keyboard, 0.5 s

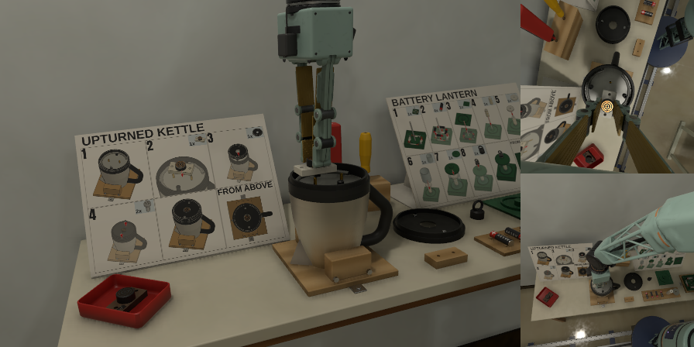R 86 200 768, -2 100 -1, 40 0 -91, 30. Camera 1194, -2 29 96, 100 7 0

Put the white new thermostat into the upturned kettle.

> d21 f1 w11 e3 x30
